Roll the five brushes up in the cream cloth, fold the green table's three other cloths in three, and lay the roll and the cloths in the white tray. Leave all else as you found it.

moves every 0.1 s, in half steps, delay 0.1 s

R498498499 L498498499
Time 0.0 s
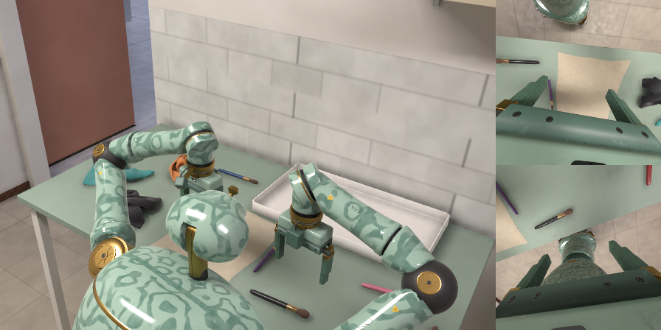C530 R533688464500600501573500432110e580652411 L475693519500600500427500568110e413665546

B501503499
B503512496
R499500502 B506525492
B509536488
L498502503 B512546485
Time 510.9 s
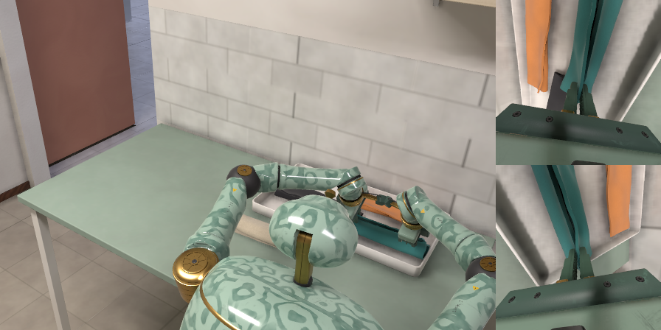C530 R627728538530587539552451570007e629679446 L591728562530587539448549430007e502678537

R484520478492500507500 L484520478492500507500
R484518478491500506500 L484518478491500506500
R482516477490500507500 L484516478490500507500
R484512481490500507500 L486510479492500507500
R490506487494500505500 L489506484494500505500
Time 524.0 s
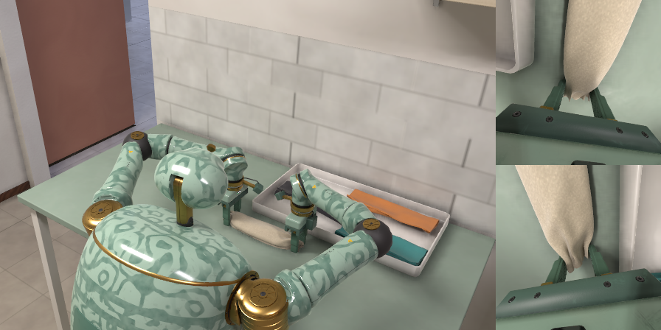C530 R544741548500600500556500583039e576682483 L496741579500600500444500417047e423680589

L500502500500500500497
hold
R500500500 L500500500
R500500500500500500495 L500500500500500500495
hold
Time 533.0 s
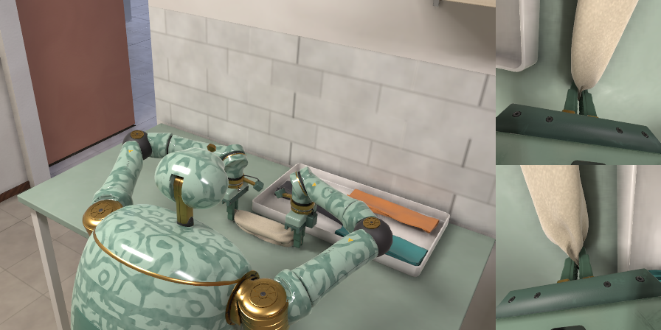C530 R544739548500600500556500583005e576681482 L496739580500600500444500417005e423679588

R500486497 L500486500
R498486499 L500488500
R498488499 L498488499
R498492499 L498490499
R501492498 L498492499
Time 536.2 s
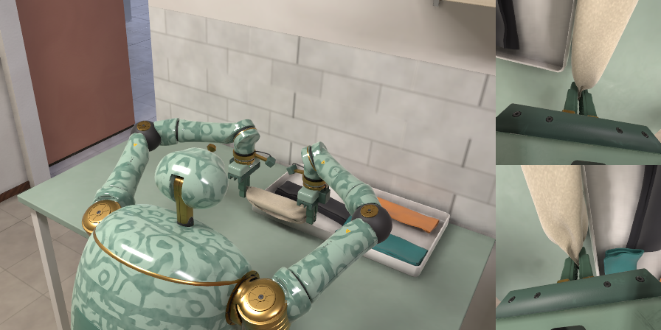C530 R554721553503600504557495582005e574671481 L506721586502600503443504418005e431669584

R524498511 L525496516504500498500
R523500512502500497500 L524498515
R524498515 L524500515502502497500
R525498514504502498500 L526498515505502496500
R523498512504502498500 L526498515
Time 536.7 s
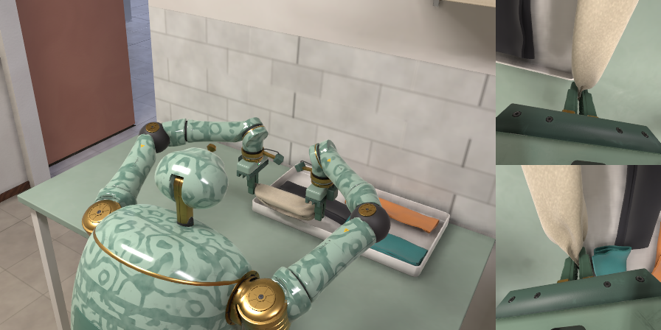C530 R560720557505600506557492582005e573671482 L513721590504600506442507419005e437669583

R523498512 L525498514
R525498514504500498500 L524500515502500497500
R524498515 L522498517
R524498515501502498500 L524496515
R522498514 L522498517503502500500
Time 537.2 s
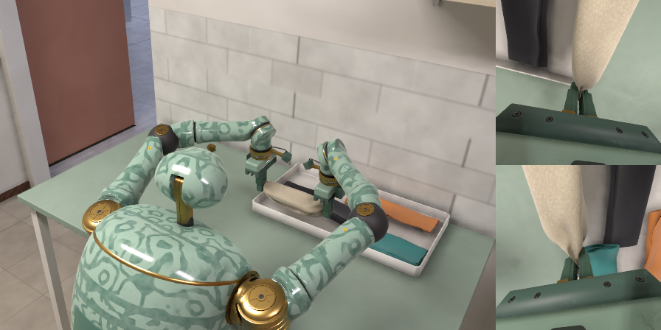C530 R567720561506599508558490581005e573672484 L520721595506600508442510419005e444670581

R522502514 L522504517
R522506514 L522506517
R519510514 L521510516
R518512513 L519512514
R513510510 L514508511
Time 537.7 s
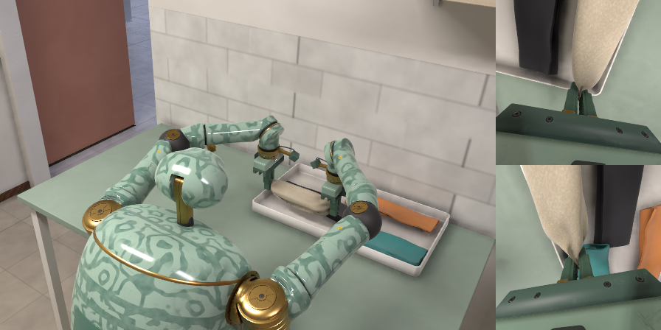C530 R573723565506599508558490580005e570673488 L526723599506599508442510419005e452672578

R508504506503502500500 L508506509500502500500
R503500502
hold
hold
hold
R498502499 L498500499
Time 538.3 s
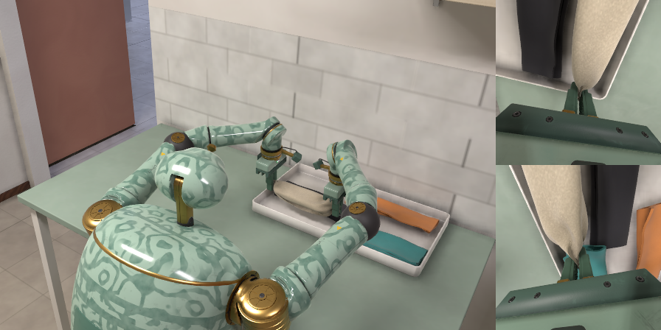C530 R575724567507599509559489580005e569675489 L528724601506600508441510420005e455674576

R498506499497500500500 L498504499
R497510500 L497510500
R496514499 L497512500
R496514499500500500500 L497514500
R498512499499500502500 L498514499498500499500
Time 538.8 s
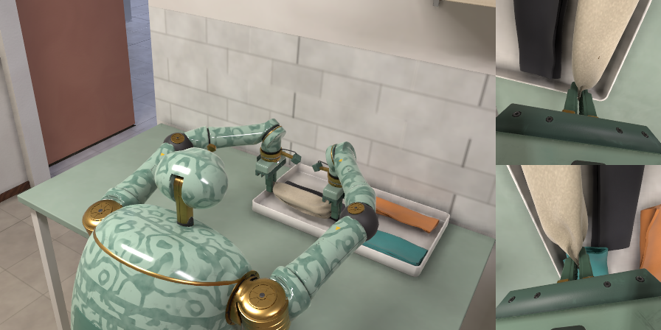C530 R574727567506600508559490580005e569676490 L528727601506600508441510420005e454675577

R496514499 L498514499
R496516499 L498512499
R498514499 L498512499500500500500
R500512497499500502500 L498514499
R500514497 L498514499499500502500
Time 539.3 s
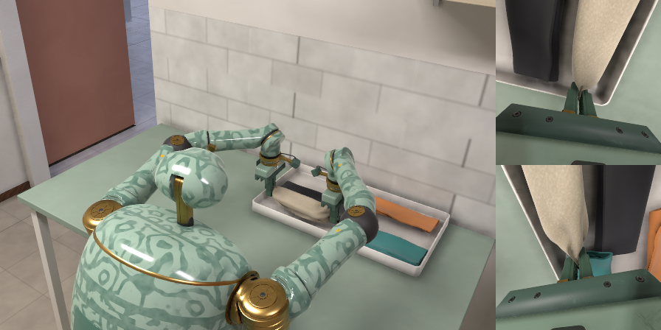C530 R574731567506600507559491580005e570679490 L528731601506600507441509420005e454677578

R498516499 L498514499
R498514499 L498514499
R498514499499500502500 L498514499
R498514499 L498514499
R500514497 L498514499499500502500
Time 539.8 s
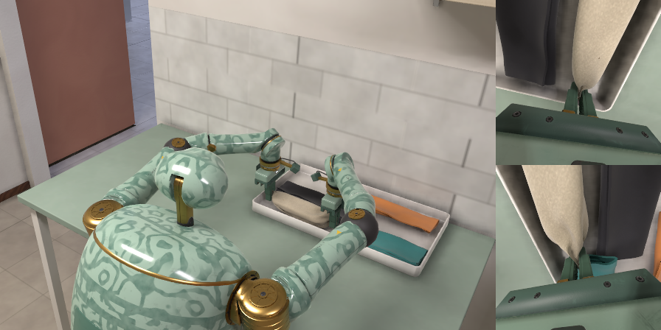C530 R574736567504600506559493580005e570681491 L527735601505600507441508420005e454679578

R501510498 L498512499
R500506500 L501506498
L500502500
hold
hold
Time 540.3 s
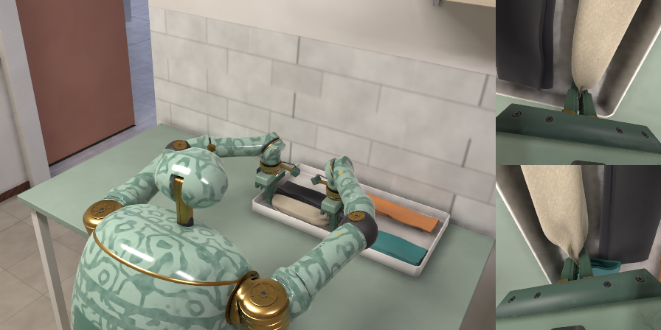C530 R574738567504600506559493580005e570683491 L528738601504600506441507419005e455681578

hold
hold
hold
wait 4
R500500497 L498500499500502500500
R500502497500500500510 L498502499500502500510
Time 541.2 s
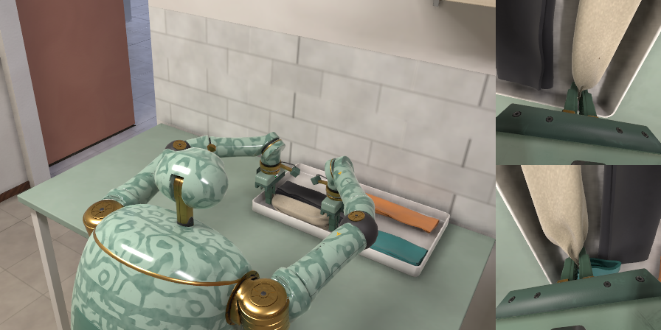C530 R574738567504600506559493580005e570683491 L528738601504600506441507420005e455681578

R498504499500500500503 L498502499500500500503
R498502499
L498500496500500500508
R500498497500500500508
hold
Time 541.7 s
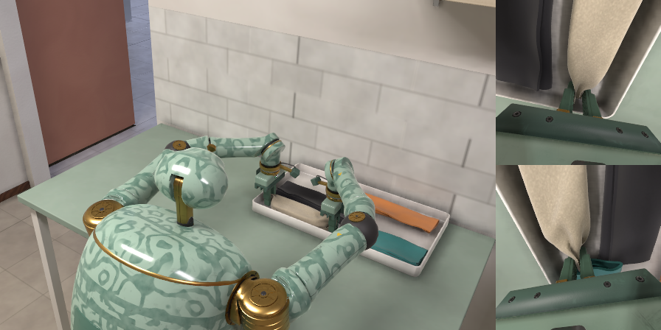C530 R574739567504600506559493580008e570683491 L527739601504600506441507420016e455682579

hold
hold
hold
hold
hold
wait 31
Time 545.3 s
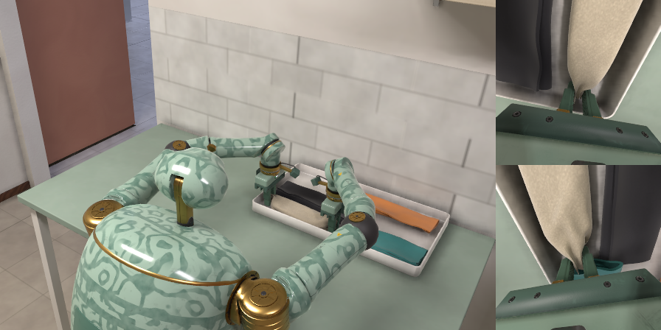C530 R574739567504600505559493580016e570683491 L527739601504600506441507420016e455682579

hold
hold
hold
hold
hold
hold
hold
hold
hold
hold
R498498499500500500509 L498498499500500500509
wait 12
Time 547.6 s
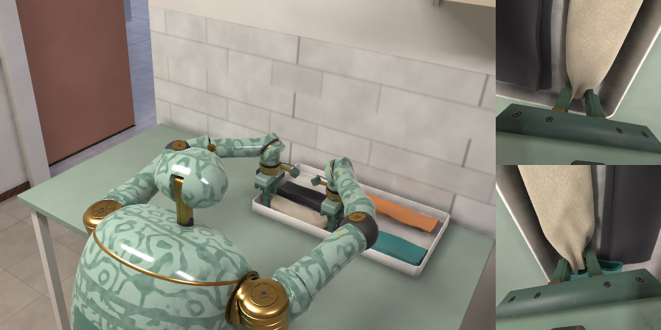C530 R574739567504600505559493580025e570683491 L527739601504600506441507420025e454682579

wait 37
R500498500500500500509 L498498499500500500509
hold
R498498499
hold
hold
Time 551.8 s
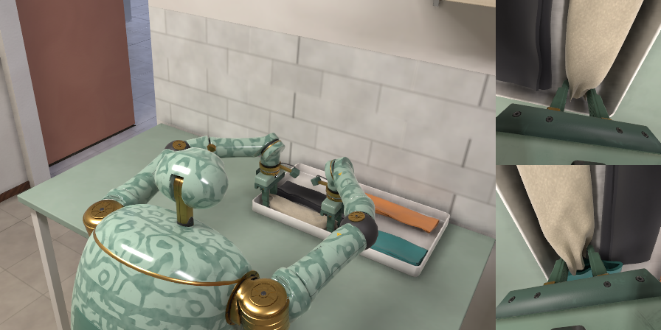C530 R574739567504600505559493580034e570683491 L527739601504600506441507420034e454682579

hold
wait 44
R498498499500500500509 L498498499500500500509
hold
R498498499500500500509 L498498499500500500509
hold
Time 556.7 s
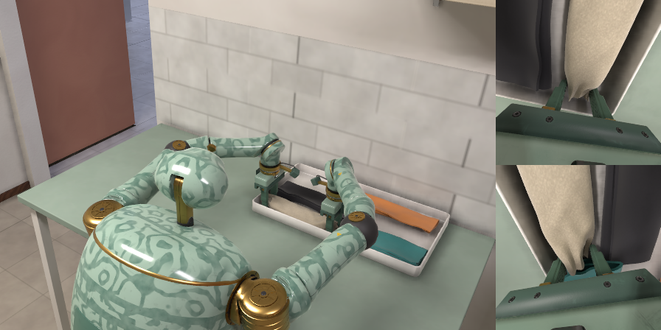C530 R574739567504600505559493580043e570683491 L527739601504600506441507420043e454681579

R500498497500500500504 L500496500500500500504
hold
L498498499
hold
hold
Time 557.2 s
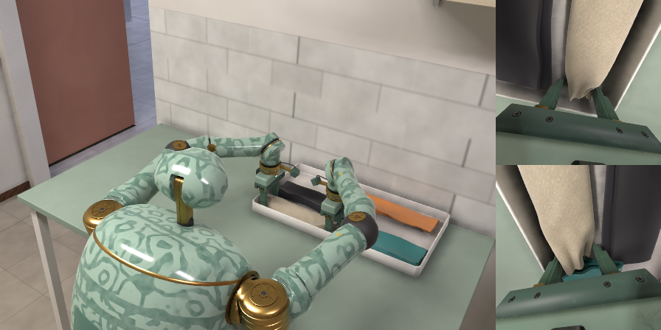C530 R574739567504600505559494580056e570683491 L527739601504600505441507420056e455681579

hold
R497482500501502498503 L498482499500502500503
R496464499501502498506 L496466499500502500506
R494446498 L492448497
R494436495501500498500 L489438494501500498500
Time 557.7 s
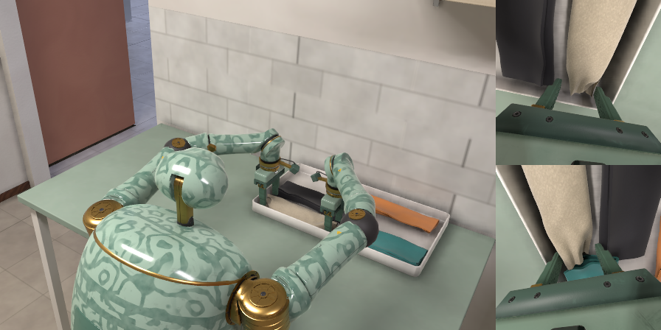C530 R573734567505600506560493580062e570681491 L527734601504600505440507420062e454679578

R493434490 L486432492
R490434483501500498506 L482434491501500498506
R489438474 L475438486
R487442468500500500503 L466442482500500500503
R483448460 L458448479500500500500
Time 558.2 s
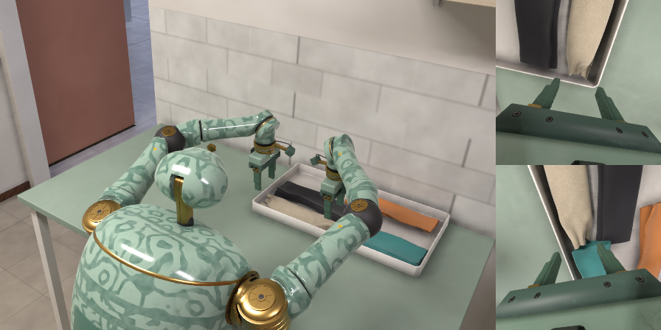C530 R571717562506600507560491580071e570671487 L522717599505600507440509420071e449669578

R480454453500500500504 L454454478500500500504
R480460450 L450462477
R479464447500500500503 L446464475500500500503
R481466446 L445466474
R480468443499500502504 L446468472499500502504
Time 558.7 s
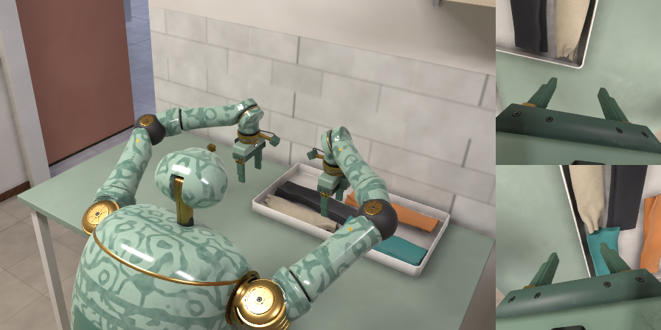C530 R566706550506600508560490580078e574664476 L508706593506600507440510421078e434661580

R479472442 L444470471
R477474443497502500506 L442472471499500502506
R477474443 L442476471497500500500
R477476443496500502505 L442478471496500502505
R477478440494500505500 L440478470495500504500
